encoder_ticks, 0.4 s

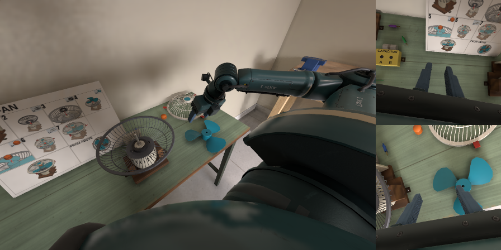R joints 73 90 -72 133 -103 71 52, 388 -342 165, 41 5 -91, -11 -99 -11, 69. L joints 76 69 -55 119 -105 86 38, 484 296 267, 54 -8 -84, -14 -99 0, 27. Torso joints 374. Base. Head -38 43. Camera 94 -51 506, 57 -45 -69, -62 -78 0
2884,3077,1228,3556,874,2858,2640,69,2914,2831,1419,3401,854,3023,2484,27,374,0,0,2048,1610,2542

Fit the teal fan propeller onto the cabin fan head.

2842,3220,1112,3514,836,2613,2362,69,2916,2830,1420,3401,854,3025,2484,27,373,0,0,2048,1612,2541
